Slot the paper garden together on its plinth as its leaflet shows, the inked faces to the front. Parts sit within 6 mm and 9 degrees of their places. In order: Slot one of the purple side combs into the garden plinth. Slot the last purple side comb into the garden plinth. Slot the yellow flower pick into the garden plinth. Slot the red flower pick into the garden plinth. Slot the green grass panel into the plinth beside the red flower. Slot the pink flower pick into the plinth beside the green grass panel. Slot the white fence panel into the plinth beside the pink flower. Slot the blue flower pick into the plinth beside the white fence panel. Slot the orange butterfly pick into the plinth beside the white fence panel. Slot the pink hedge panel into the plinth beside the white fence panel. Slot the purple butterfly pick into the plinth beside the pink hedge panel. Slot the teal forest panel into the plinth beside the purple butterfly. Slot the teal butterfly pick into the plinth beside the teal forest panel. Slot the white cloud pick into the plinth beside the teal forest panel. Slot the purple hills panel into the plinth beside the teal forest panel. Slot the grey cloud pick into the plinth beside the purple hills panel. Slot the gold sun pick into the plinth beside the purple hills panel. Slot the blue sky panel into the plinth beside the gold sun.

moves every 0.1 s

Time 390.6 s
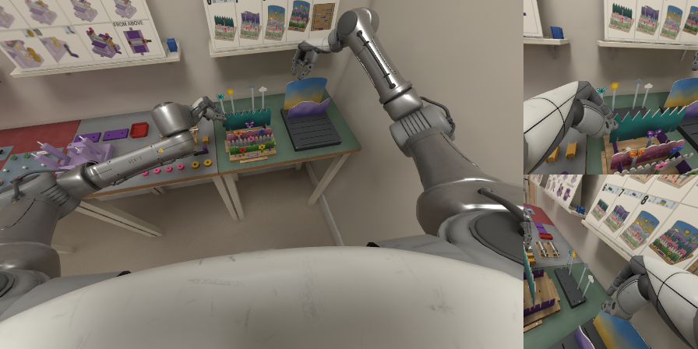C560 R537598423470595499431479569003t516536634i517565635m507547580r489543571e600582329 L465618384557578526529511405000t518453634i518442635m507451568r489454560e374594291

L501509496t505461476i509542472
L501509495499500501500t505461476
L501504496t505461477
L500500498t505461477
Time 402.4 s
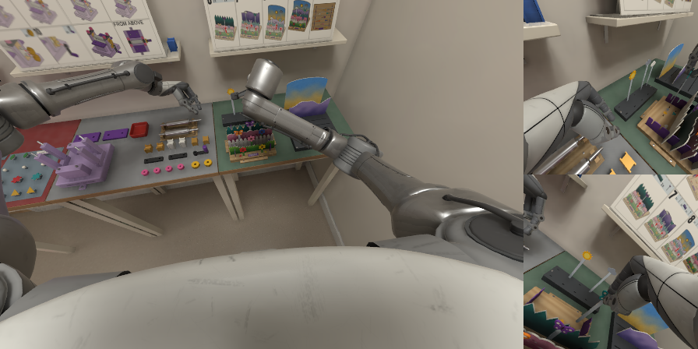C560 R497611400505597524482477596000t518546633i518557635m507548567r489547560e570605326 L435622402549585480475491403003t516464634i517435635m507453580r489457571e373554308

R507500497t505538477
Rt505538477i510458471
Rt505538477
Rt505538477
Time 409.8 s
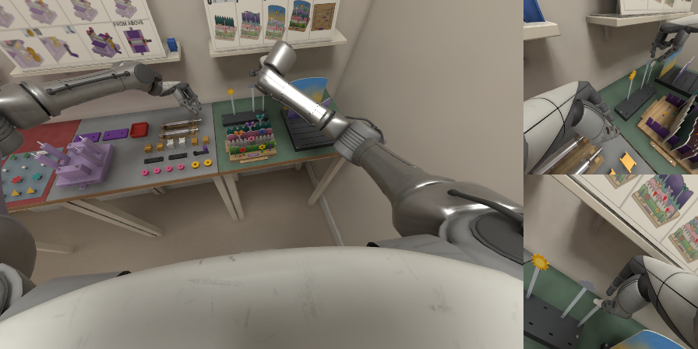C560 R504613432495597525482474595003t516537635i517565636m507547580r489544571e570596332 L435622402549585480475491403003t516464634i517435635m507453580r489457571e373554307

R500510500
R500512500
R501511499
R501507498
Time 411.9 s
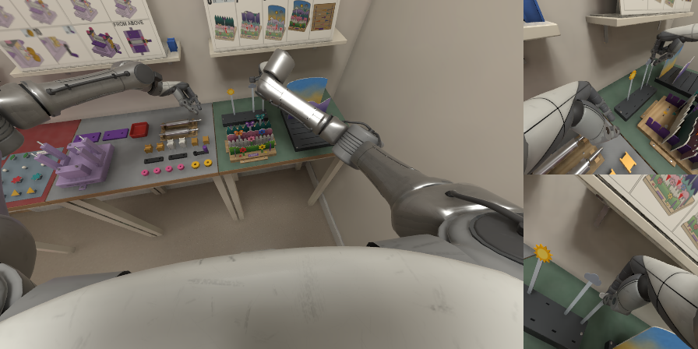C560 R504619433495597525482474595000t518546633i518557635m507547572r489544564e569598331 L435622402549585480475491403003t516464634i517435635m507453580r489457571e373554307

R501487499t505539477i509459472m500500497r500501497
R501484497t505539477m500501497r500501498
R503479488t505539477
R503477478t505538477m500501498r499502499
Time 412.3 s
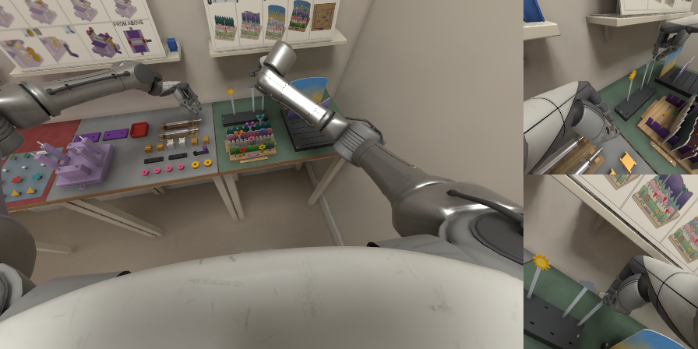C560 R504612430495597526482474595000t518547633i518557635m507548569r489545561e570596332 L435622402550584480475491403003t516464634i517435635m507453580r489457571e374554307

R496478468t505538477e507500499
R486481461499501499500t505538477
R475487461498501499500t505538477
R466493464t505538477
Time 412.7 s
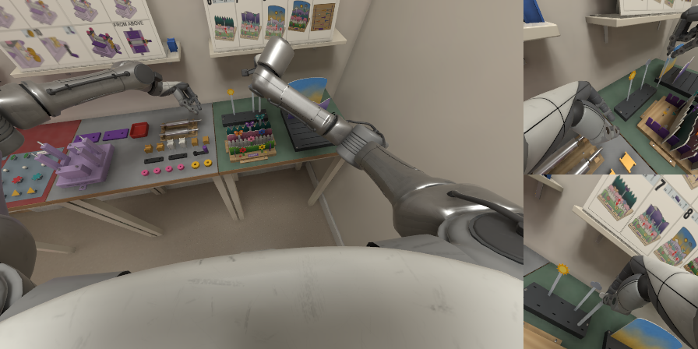C560 R498605416495597525483474595000t518547633i518557635m507548568r488547560e570598331 L435622402549585480475491403003t516464634i517435635m507453580r489457571e373554308

R462499465498501500500t504538477
R463504465497501499500t504538477
R466507467t504538477
R469508470t504538477e478506496
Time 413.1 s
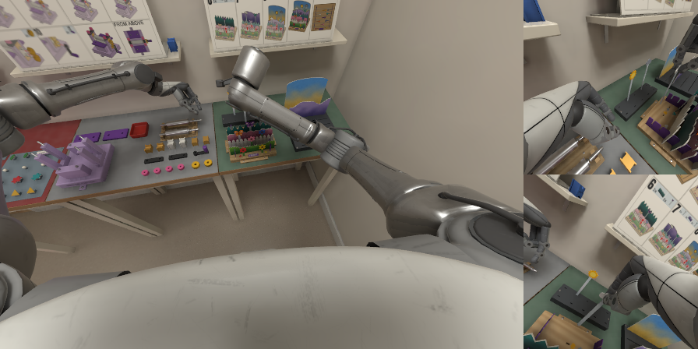C560 R482606402496597523483477596000t518547633i518557635m507548568r488547560e559602329 L435622402550584480475491403003t516464634i517435635m507453580r489457571e374554307

R477508477499501500500t504538477e484504497
R486506485t504538478
R494502492499500500500t504538478
R499500497t504538478
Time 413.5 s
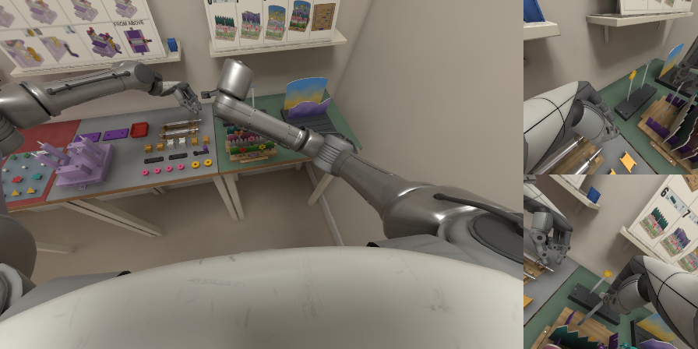C560 R475609395497598522484478596000t518547633i518557635m507548568r488547560e555604328 L435622402550585480475491403003t516464634i517435635m507453580r489457571e374554308

Rt504538478
Rt504538478
Rt504538477
Rt504538477
R501500497t504538478
R503504489502500501500t504538478
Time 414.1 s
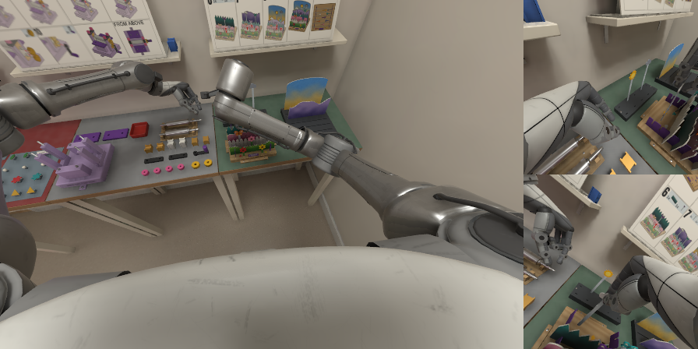C560 R475609394497598522484478596000t518547633i518557635m507548568r488547560e554604328 L435622402550585480475491403003t516464634i517435635m507453580r489457571e374554308

R505508480503500501500t504538478
R505513481503500500500t504538477
R504514488502500500500t504538477i509458471
R502509494t504538478
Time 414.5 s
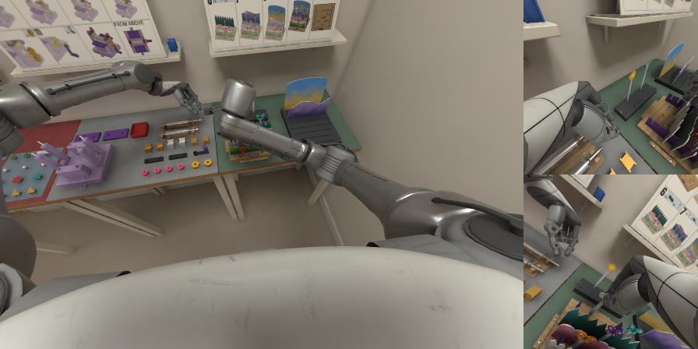C560 R476614388496597526484474595000t518547633i518557635m507548568r488547560e557610323 L435622402549585480475491403003t516464634i517435635m507453580r489457571e374554308

Rt504538478
Rt504538477
Rt504538477
Rt504538478
Rt504538478
Rt504538478
Rt504538478
Rt504538478
Rt504538478
R502501499t504538478
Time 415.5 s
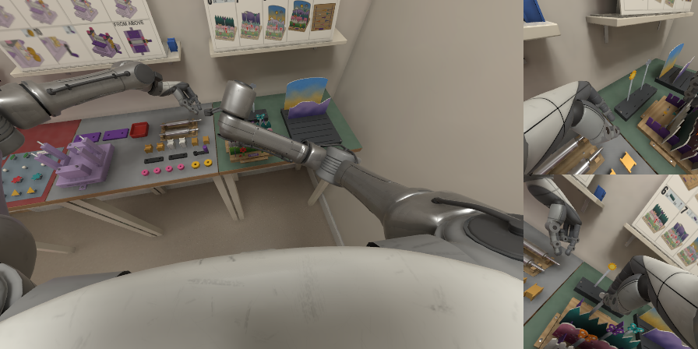C560 R476615388496597525484474595000t518547633i518557635m507548568r488547560e558610323 L435622402549585480475491403003t516464634i517435635m507453580r489457571e374554308

R502503499t504538478
R502504499t504538478
R501504499t504538478
R501503499t504538478
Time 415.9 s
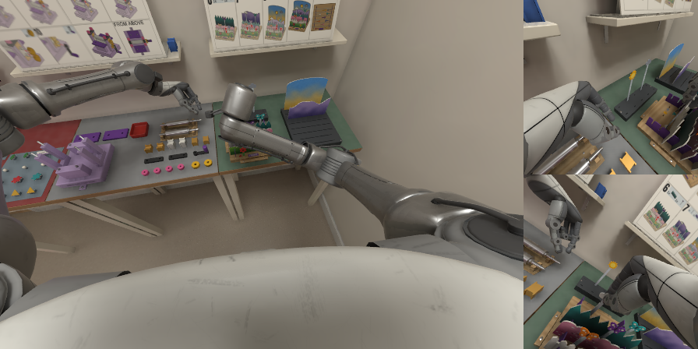C560 R476617388496597525484474595000t518547633i518557635m507548568r488547560e558611322 L435622402549585480475491403003t516464634i517435635m507453580r489457571e374554308

Rt504538478
Rt504537478
Rt504537478
Rt503537478
R501502499t503537478
R501505499t503537478
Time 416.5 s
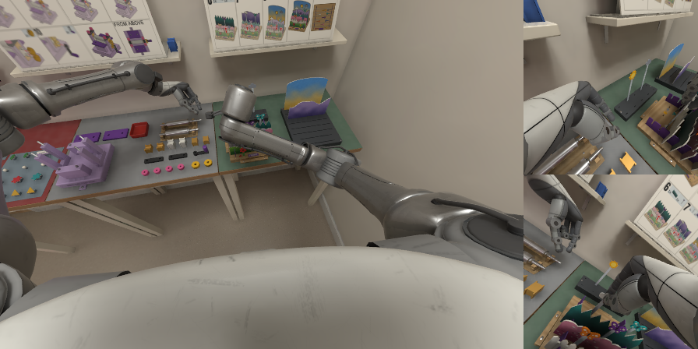C560 R476618388496597525484474595000t518546633i518557635m507548568r488547560e558612322 L435622402549585480475491403003t516464634i517435635m507453580r489457571e374554308

R501504499t503537478
Rt503537478
R501500499t503537478
Rt503537478
Rt502531484i507464479
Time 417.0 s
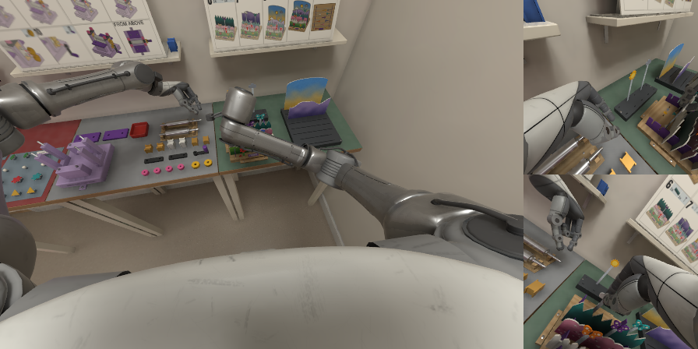C560 R476619388496597525484474595000t518546633i518557635m507548568r488547560e558612321 L435622402549585480475491403003t516464634i517435635m507453580r489457571e374554308

Rt500512495i502485494
Rt500499500i500501500
hold
Ri500501500
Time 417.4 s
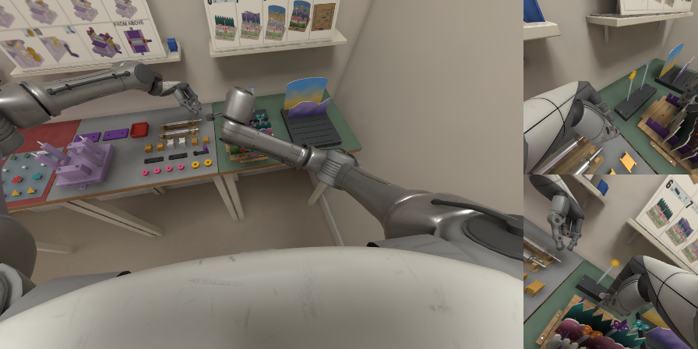C560 R476619388496597525484474595000t518544633i518559636m507548568r488547560e558612321 L435622402549585480475491403003t516464634i517435635m507453580r489457571e374554308

Rt500500499
Rt500498499i500502499
Rt499494500i500505499m500500502r500499503
Rt499492501i499506500m500497505r500499505
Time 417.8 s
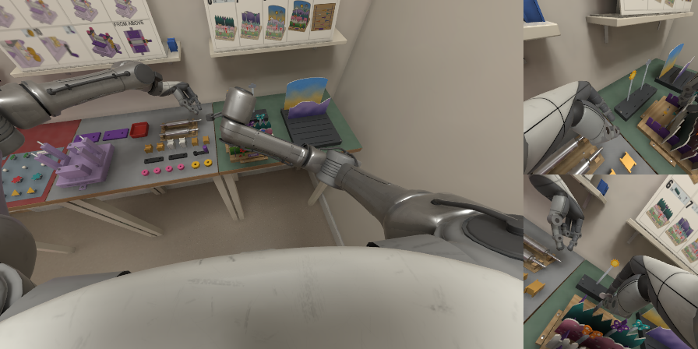C560 R476619388496597525484474595000t517542633i518561635m507548568r488547561e558612321 L435622402549585480475491403003t516464634i517435635m507453580r489457571e374554308

Rt499495501i499504500m500499507r500499506
R501498499i499501501m500500504r501499506 L503499499
R501491499m500500502r501499505 L511499500501499500500
R503482499i500499500m500500502r500498504 L521500501501497499500
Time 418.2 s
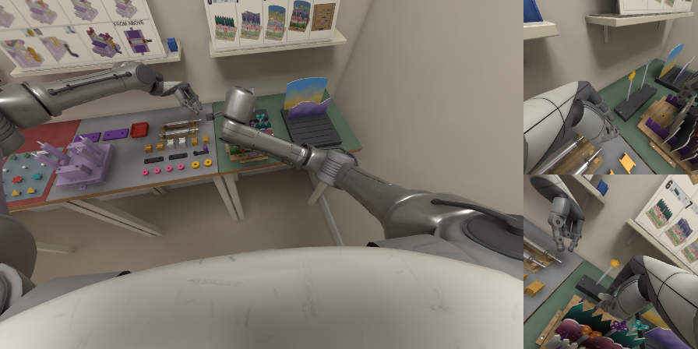C560 R476618388496597525484474595004t516536634i517566636m507547574r489545569e558612321 L437622402550585480476492403003t516464634i517435635m507453580r489457571e374554308

R512475499500497501500e510490509 L533501504502495499500
R524471499499494502500m500500502r500499501 L544503505503493499500
R536471503499491502500m500500502 L550503506503492499500
R543474507498488503500m500500502 L553502506503492498500
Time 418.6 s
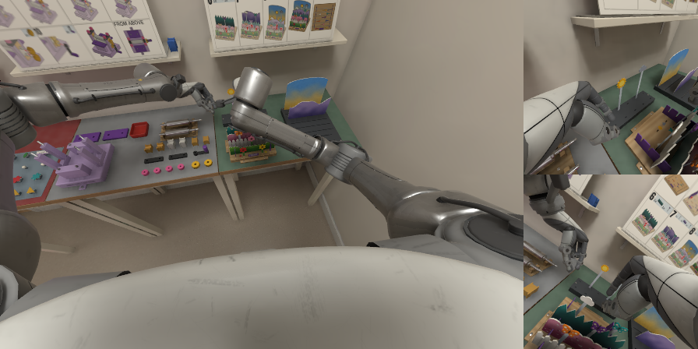C560 R485607389492597524477474594003t516537634i517565635m507547577r489543571e567608324 L454623405552584487485495401003t516464634i517435635m507453580r489457571e380554313

R546478514498487503500m500500502 L553503505504492498500
R546483521498487503500m500500502 L553503505504492498500
R544489527498487503500m500500502e544482499 L552502506504491498500
R543492531498487504500e540480499 L552502507504491497500
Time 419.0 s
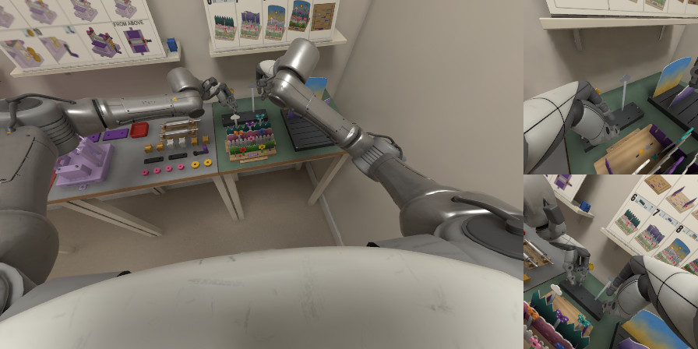C560 R504600397484597519460476588003t516537634i517565635m507547579r489543571e586602324 L476625408555583497496499400003t516464634i517435635m507453580r489457571e389567318

R542495533498488504500e534480500 L552501506504491497500
R541496534498489504500 L552500506504492498500
R541496534499489504500 L551500506503492498500e544526511
R540496534499488504500 L550501506503491498500e547523510
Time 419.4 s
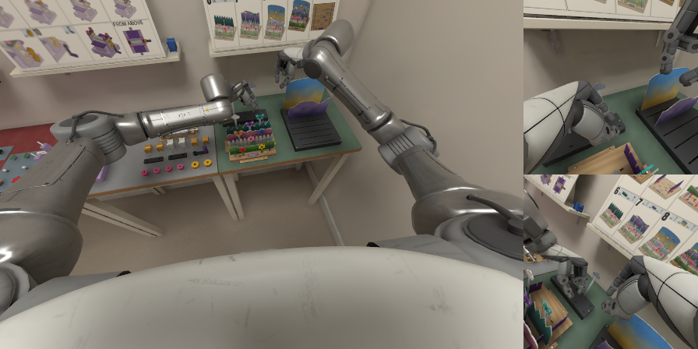C560 R521598411476596512446476581003t516537634i517565635m507547580r489543571e599593324 L498625412558581507508503400003t516464634i517435635m507453580r489457571e405579322

R539497533499489503500 L550502506504491498500e549523508
R536497531499490503500 L548503506504492498500
R527497523499492502500 L545505505503492498500
R518497515500495502500 L540506504503493499500
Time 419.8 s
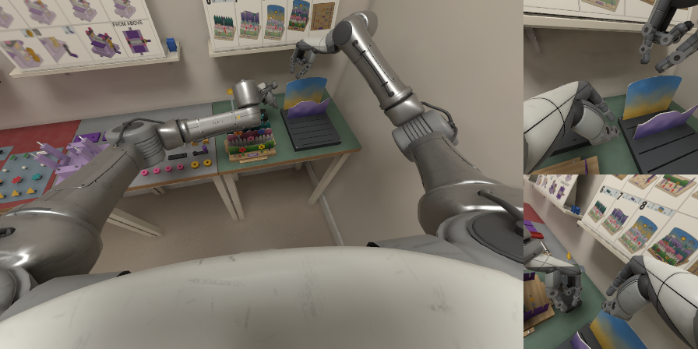C560 R535597424470595506435475572003t516537634i517565635m507547580r489543571e602583327 L519626415558579517520507402003t516464634i517435635m507453580r489457571e425588324

R508498506 L532506502503494499500
R502498501 L522504502502495499500e530506499
R499498499500500499500 L510502501e517501500
L502500500e507500499
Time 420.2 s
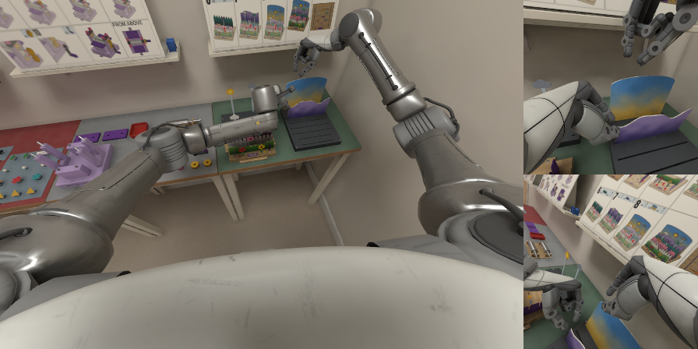C560 R538597426469595506434474570003t516537634i517565635m507547580r489543571e601582328 L529629417558578523526509404003t516464634i517435635m507453580r489457571e437591324

R498499498 Le504501499
hold
hold
hold
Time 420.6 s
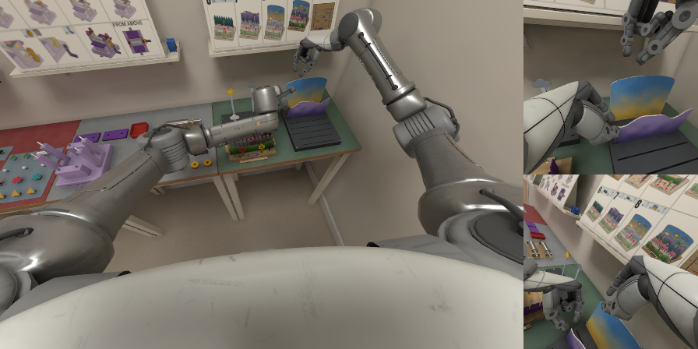C560 R538597426470595506434475570003t516537634i517565635m507547580r489543571e601582328 L529629417558578523526509404003t516464634i517435635m507453580r489457571e437591324

hold
hold
R498499499 L498499499
R497499498 L496499499
hold
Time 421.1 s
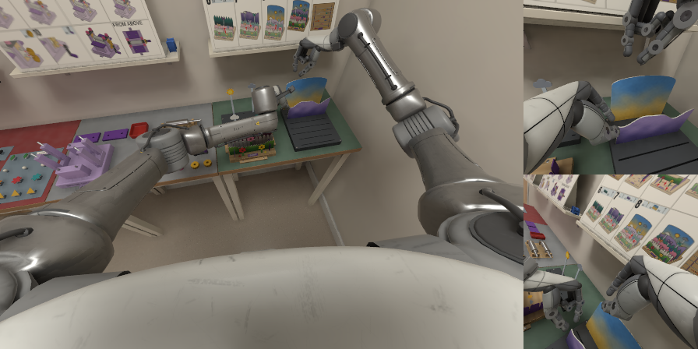C560 R537597426470595506434475570003t516537634i517565635m507547580r489543571e601582328 L529629417558578523526509404003t516464634i517435635m507453580r489457571e437591324

hold
hold
L504503499
L507508500
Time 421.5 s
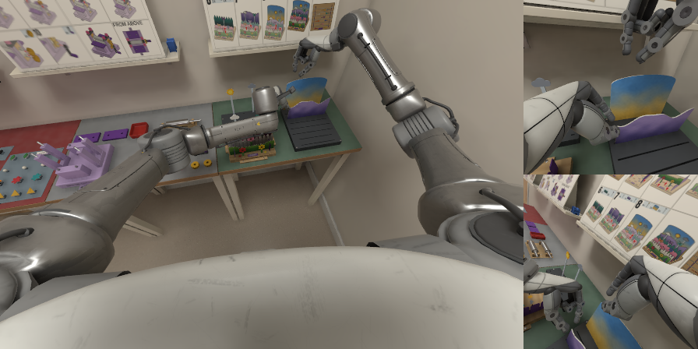C560 R537597426470595506434475570003t516537634i517565635m507547580r489543571e601582328 L530630417558578523526509404003t516464634i517435635m507453580r489457571e438592324

L508511500
L507510499
L504505498
hold
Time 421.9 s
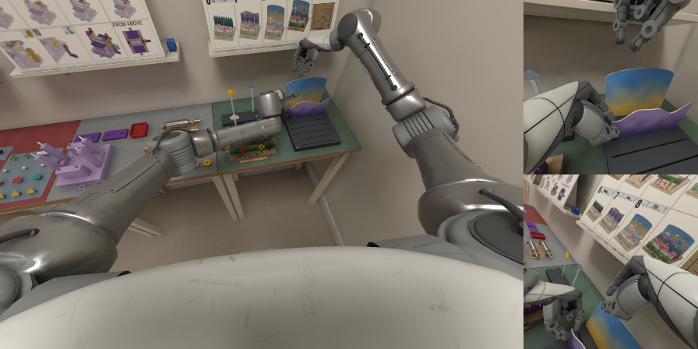C560 R537597426470595506434475570003t516537634i517565635m507547580r489543571e601582328 L533634417558578523526509404003t516464634i517435635m507453580r489457571e442594323

L499499499
hold
R499499499 Lt500498500
Lt501495500i500503500
hold
Lt501496500i500503500
